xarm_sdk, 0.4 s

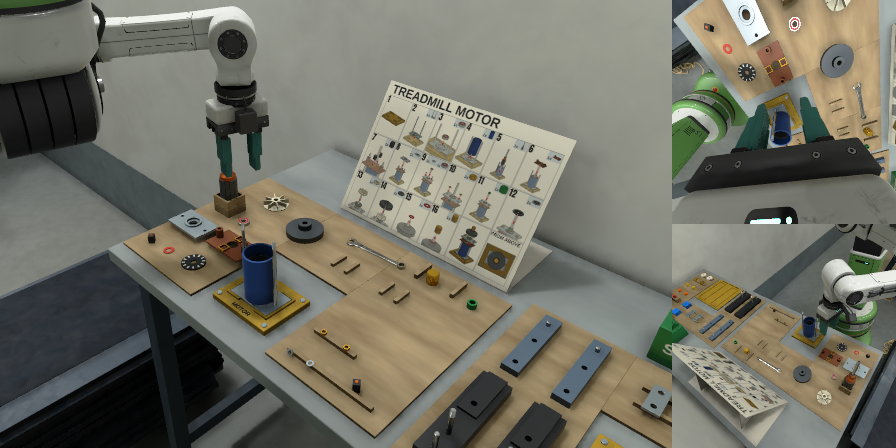R 687 124 200, 0 -1 -100, 97 -25 0, 44. Base. Camera 112 -620 686, 63 56 -55, 68 -73 3
arm.set_servo_cartesian([687.4, 124.0, 199.7, -179.9, 0.4, 75.3])
arm.set_gripper_position(401)
base.move(0.0, 0.0, 0.0)

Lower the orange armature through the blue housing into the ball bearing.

arm.set_servo_cartesian([740.4, 221.5, 225.2, -180.0, 0.1, 75.3])
arm.set_gripper_position(257)
base.move(0.1, 0.1, 0.0)
